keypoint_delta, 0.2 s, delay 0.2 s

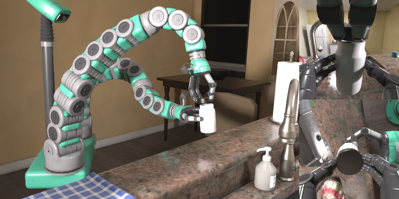R 213 247 1236, 19 97 -15, -53 23 81, 47, tips 0 -32 145, 12 32 146, -12 31 146. L 223 320 1231, 65 -7 -76, -76 6 -65, 52, tips 0 37 145, 12 -33 146, -12 -33 146. Camera 430, 0 20 98, 100 -2 0

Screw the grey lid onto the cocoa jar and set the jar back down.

R501505497491504513507497489t500531488i500473493m500474492 L500500500511498510489500490t500467489i500525493m500527492
